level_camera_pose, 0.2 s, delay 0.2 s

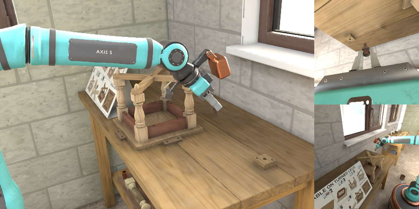R 158 383 885, 60 78 16, -25 0 97, 20. Base. Camera 570, -3 39 92, 100 7 0
R539596471560578516475500597020 B500500500

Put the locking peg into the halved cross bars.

R516587490560579515475500597009
